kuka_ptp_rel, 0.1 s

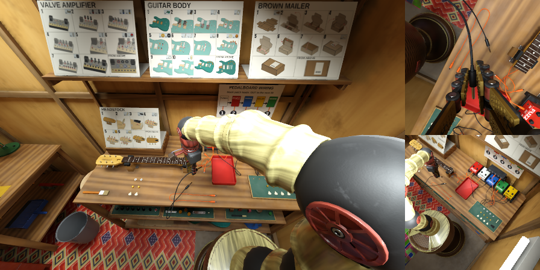R joints -26 -5 15 114 0 55 92, 418 193 297, 0 1 -100, 91 41 1, 12. Torso joints 246. Base. Camera 55 185 900, 70 -8 -71, -11 -99 0

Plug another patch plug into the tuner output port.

PTP_REL {A1 2.29, A2 0.15, A3 -1.30, A4 -1.92, A5 0.10, A6 3.28, A7 -6.30}
GRIP(0.4)
